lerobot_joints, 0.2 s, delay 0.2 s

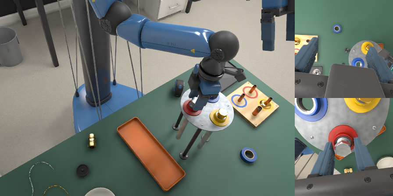R joints -16 25 83 0 -108 139, 561 -81 286, 0 0 -100, 84 -55 0, 39. L joints -11 28 111 1 -105 0, 637 104 490, 56 -12 -82, -20 -98 1, 94. Torso joints 845. Base. Camera 725 -541 859, -37 48 -79, 68 72 12
{"right_j1.pos": -15.7, "right_j2.pos": 24.9, "right_j3.pos": 83.4, "right_j4.pos": 0.0, "right_j5.pos": -108.3, "right_j6.pos": 138.7, "right_grip.pos": 41, "left_j1.pos": -11.2, "left_j2.pos": 28.4, "left_j3.pos": 110.8, "left_j4.pos": 0.5, "left_j5.pos": -104.5, "left_j6.pos": 0.1, "left_grip.pos": 100, "t1.pos": 845.0, "forward.pos": 0.0, "left.pos": 0.0, "turn_left.pos": 0.0}

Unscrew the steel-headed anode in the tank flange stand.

{"right_j1.pos": -15.7, "right_j2.pos": 24.9, "right_j3.pos": 83.4, "right_j4.pos": 0.0, "right_j5.pos": -108.3, "right_j6.pos": 141.2, "right_grip.pos": 0, "left_j1.pos": -11.2, "left_j2.pos": 28.4, "left_j3.pos": 110.8, "left_j4.pos": 0.5, "left_j5.pos": -104.5, "left_j6.pos": 0.1, "left_grip.pos": 100, "t1.pos": 845.0, "forward.pos": 0.0, "left.pos": -0.1, "turn_left.pos": 0.0}
